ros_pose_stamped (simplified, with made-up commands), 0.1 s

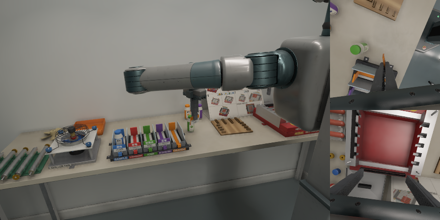R 603 -300 169, 0 0 -100, 0 100 0, 128. L 427 344 147, 0 -1 -100, -90 -44 0, 4. Base. Camera -518 654 601, 91 -14 -38, -18 -98 -6
right_pose: {position: {x: 0.6033, y: -0.2995, z: 0.1690}, orientation: {x: 0.000, y: -1.000, z: 0.000, w: 0.001}}
right_gripper: {position: 0.1280}
left_pose: {position: {x: 0.4270, y: 0.3440, z: 0.1475}, orientation: {x: 0.850, y: -0.527, z: 0.003, w: 0.001}}
left_gripper: {position: 0.0037}
base: {forward: 0.0000, left: 0.0000, turn_left: 0.000}

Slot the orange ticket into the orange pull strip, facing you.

left_pose: {position: {x: 0.3866, y: 0.4090, z: 0.1476}, orientation: {x: 0.771, y: -0.637, z: 0.000, w: -0.001}}
left_gripper: {position: 0.0000}
base: {forward: 0.0000, left: -0.0001, turn_left: 0.000}
